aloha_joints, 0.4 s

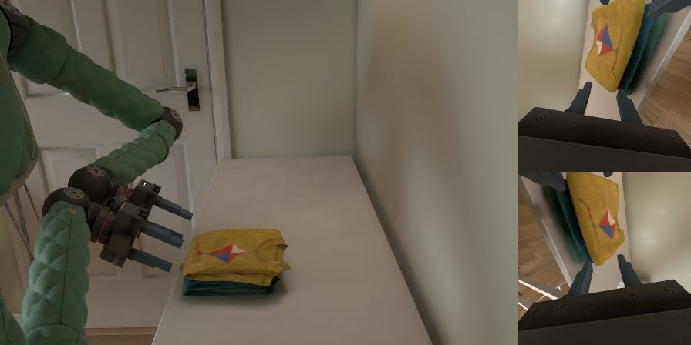R joints 29 42 -90 143 -34 -108 -2, 430 -107 851, 87 -15 -48, 47 -7 88, 46. L joints 47 35 -106 140 -25 -99 2, 452 12 852, 87 -15 -47, -47 7 -88, 46. Torso joints 725. Base. Camera 493 -974 1314, 13 93 -34, 99 -15 -5
[0.829, 0.612, -1.846, 2.445, -0.437, -1.737, 0.028, 0.42, 0.505, 0.724, -1.578, 2.497, -0.599, -1.889, -0.034, 0.42, 0.725, 0.000, 0.000, 0.000]

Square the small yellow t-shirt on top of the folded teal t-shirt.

[0.850, 0.614, -1.754, 2.450, -0.144, -1.705, 0.012, 0.58, 0.497, 0.721, -1.453, 2.511, -0.317, -1.892, -0.053, 0.59, 0.724, 0.000, 0.000, 0.000]
